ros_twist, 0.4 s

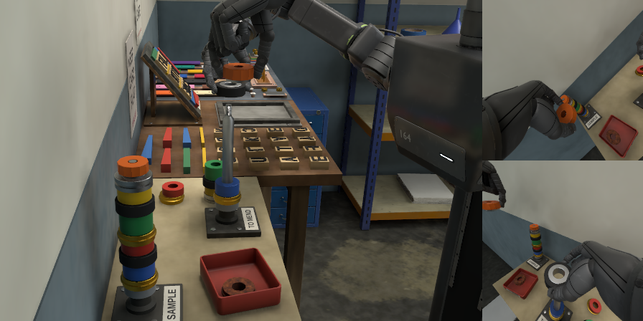R 484 -89 1114, 0 59 -81, 100 0 0, 29, tips 13 10 104, 13 66 105, 6 37 53, -8 35 47, -18 35 43. L 549 119 1194, 0 0 -100, -93 36 0, 20, tips 13 -16 104, 12 -61 105, 5 -37 53, -8 -36 47, -18 -35 42. Base. Camera 782 724 1346, -34 -86 -39, -93 36 3

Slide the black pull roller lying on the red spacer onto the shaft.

right_twist: {linear: {x: 0.005, y: -0.003, z: -0.049}, angular: {x: 0.00, y: 0.00, z: 0.00}}
right_gripper: {position: 0.013}
right_thumb: {thumb_x: 0.000, thumb_y: 0.000, thumb_z: 0.000}
right_index: {index_x: 0.000, index_y: 0.000, index_z: 0.000}
right_middle: {middle_x: 0.000, middle_y: 0.000, middle_z: 0.000}
right_ring: {ring_x: 0.000, ring_y: 0.000, ring_z: 0.000}
right_little: {little_x: 0.000, little_y: 0.000, little_z: 0.000}
left_twist: {linear: {x: 0.000, y: 0.000, z: 0.000}, angular: {x: 0.00, y: 0.00, z: 0.00}}
left_gripper: {position: 0.005}
left_thumb: {thumb_x: 0.000, thumb_y: 0.000, thumb_z: 0.000}
left_index: {index_x: 0.000, index_y: 0.000, index_z: 0.000}
left_middle: {middle_x: 0.000, middle_y: 0.000, middle_z: 0.000}
left_ring: {ring_x: 0.000, ring_y: 0.000, ring_z: 0.000}
left_little: {little_x: 0.000, little_y: 0.000, little_z: 0.000}
cmd_vel: {linear: {x: 0.000, y: 0.000}, angular: {z: 0.000}}
